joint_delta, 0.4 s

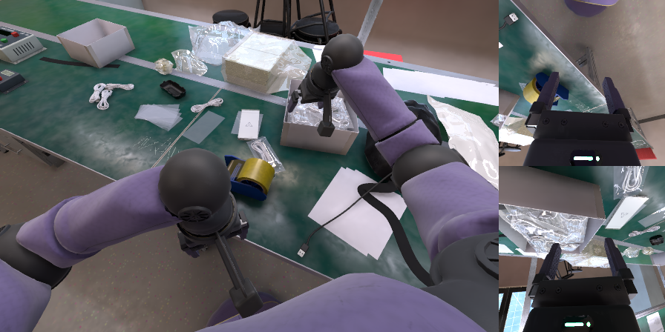R joints 45 44 -20 87 41 -90 22, 465 -312 905, 42 -9 -90, 20 98 -1, 68. L joints 63 12 -73 126 68 -116 105, 226 -18 902, 0 0 -100, 0 100 0, 68. Torso joints 338. Camera 116 -28 1249, 54 -21 -82, -36 -93 0

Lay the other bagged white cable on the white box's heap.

R427458452621497519488500 L500499499499499500500500
